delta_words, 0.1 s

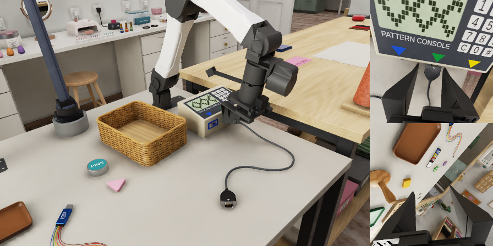R -449 322 352, 60 61 -51, 79 -56 26, 75. L 116 404 738, -13 98 14, 76 0 65, 52. Camera 448, -2 49 87, 100 4 0

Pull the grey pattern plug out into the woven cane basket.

L left 1 down 6 away 1 tipaway 0
